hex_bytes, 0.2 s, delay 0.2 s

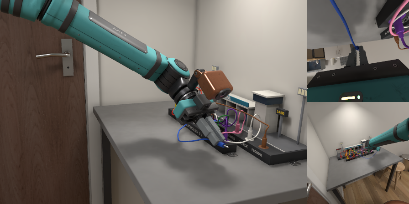R 162 275 705, 49 59 -64, 80 0 60, 10. Camera 342, 0 25 97, 100 -1 0

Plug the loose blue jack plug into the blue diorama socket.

7AE8A66559BCA9BA45FFE
